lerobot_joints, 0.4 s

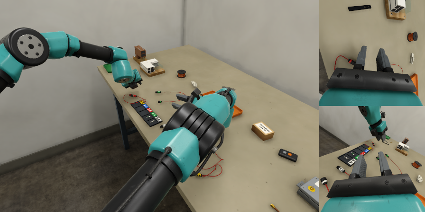R joints 3 75 40 71 85 35, 804 -52 93, 0 100 1, 87 0 50, 34. L joints 1 61 59 106 -28 99, 886 240 66, 69 24 -68, 61 -70 38, 29. Camera 165 -393 600, 67 45 -59, 54 -84 -4
{"right_j1.pos": 3.3, "right_j2.pos": 75.0, "right_j3.pos": 40.0, "right_j4.pos": 70.7, "right_j5.pos": 84.7, "right_j6.pos": 35.2, "right_grip.pos": 36, "left_j1.pos": 0.9, "left_j2.pos": 61.0, "left_j3.pos": 59.3, "left_j4.pos": 106.2, "left_j5.pos": -27.5, "left_j6.pos": 99.4, "left_grip.pos": 31}

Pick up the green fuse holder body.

{"right_j1.pos": 3.4, "right_j2.pos": 74.9, "right_j3.pos": 40.2, "right_j4.pos": 70.7, "right_j5.pos": 84.6, "right_j6.pos": 35.1, "right_grip.pos": 36, "left_j1.pos": 2.0, "left_j2.pos": 60.2, "left_j3.pos": 62.0, "left_j4.pos": 88.0, "left_j5.pos": -10.3, "left_j6.pos": 99.6, "left_grip.pos": 31}
